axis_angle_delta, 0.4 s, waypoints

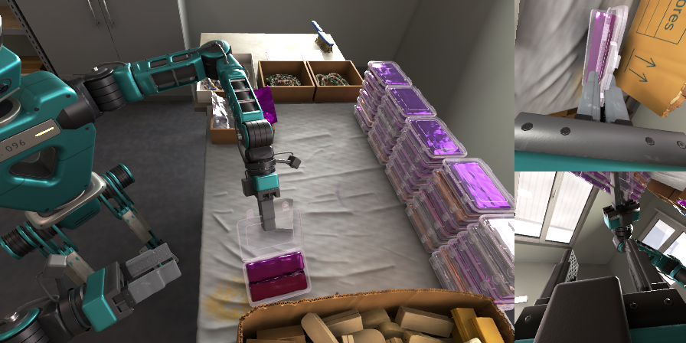R 514 45 236, 29 96 -1, -76 22 -62, 66. L 576 265 143, 53 -37 -77, 63 -44 64, 8. Camera 729 -4 698, -38 52 -77, 77 64 5

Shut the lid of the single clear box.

right position: 0.0 0.0 0.0
left position: -1.1 0.7 -3.2; rotation: 0.58 0.82 0.00 14.9; gripper: 0.6
